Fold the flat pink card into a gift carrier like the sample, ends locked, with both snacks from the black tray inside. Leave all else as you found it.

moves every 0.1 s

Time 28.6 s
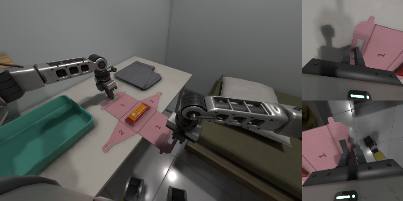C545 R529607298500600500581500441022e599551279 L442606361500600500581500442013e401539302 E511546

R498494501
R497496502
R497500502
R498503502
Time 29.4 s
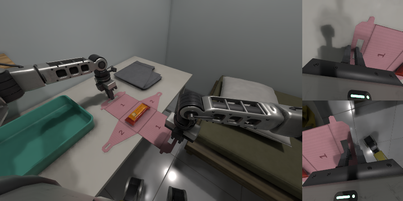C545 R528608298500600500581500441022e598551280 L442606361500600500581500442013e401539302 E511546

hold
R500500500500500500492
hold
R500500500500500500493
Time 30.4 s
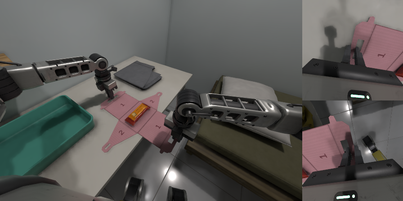C545 R528605298505600496581494441013e595549282 L442604360496600504581506442013e401537302 E511546

R499480502492500489500 L502478499508500511500
R497477503491500487500e474481519 L504476498508501513500
R495475504491500487500e470472520 L506475496509501514500
R493474505491500487500e469469518 L507475494509500513500
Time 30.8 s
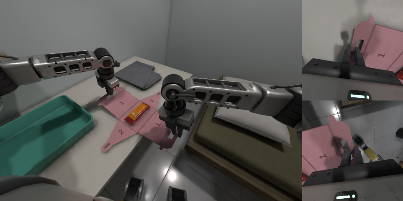C545 R527596299523596483578471444013e584541290 L443594360476596518578529444013e402533303 E511546

R491475506492500488500e467471515 L509476493508500512500
R490478506493500490500e467472512 L510479493507500510500
R491481506494500491500e472475508 L510481493506500509500
R492486506496500493500e477481505 L510486493504500506500e506494505
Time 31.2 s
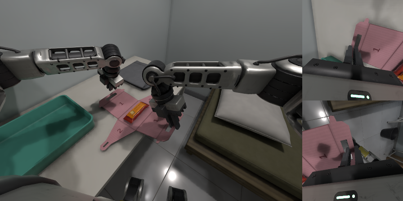C545 R523586301538588472571453448013e571529295 L447585357461588528571548449006e405530306 E511546

R495490505497500495500e482488503 L507490496503500505497e506495505
R497496503e491493501 L503497497
hold
hold
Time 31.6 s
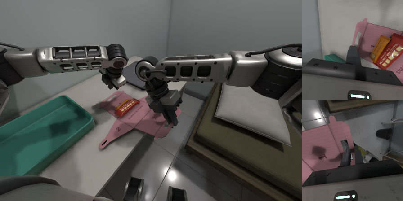C545 R522583303542585470569448450013e566525296 L449582355458585531569552450000e407528307 E511546

R501502499 L504500497497500496540
R503504498501500502500e505494499 L508501494495500492540
R505508496503500503500e510493498 L510501493493500491540
R506510496504500505500e514493497 L511501492492500490529
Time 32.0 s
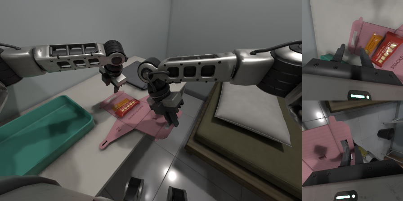C545 R523585302540587471570450449013e569524295 L451582354464589527573545448046e406529307 E511546

R506513496504500506500e517494496 L512501492492500490500
R506514495505500507500e520497495 L512500492493500489500
R506515495505500507500 L511500492493500489500
R505515496505500508500 L511500492492500490500
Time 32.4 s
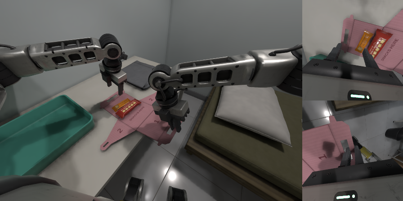C545 R526591300531593478575462446013e576523293 L456582350481597515579524443065e405529306 E511546

R504515497505500508500 L511500493492500490500
R504514497505500507500 L511500492493500490500
R503511498505500506500 L510500493494500491500
R502509499504500505500 L509500494494501492500
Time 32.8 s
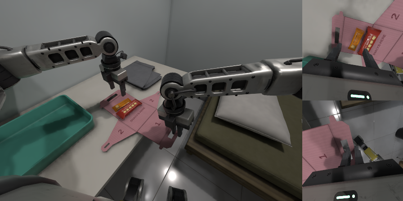C545 R527597299520597485578475443013e584525291 L461582347495600504581506442065e404531305 E511546

R501506499502500503500 L506499496496500495500
R501504499501500502500 L502500498498500498500
R500502500501500501500
hold
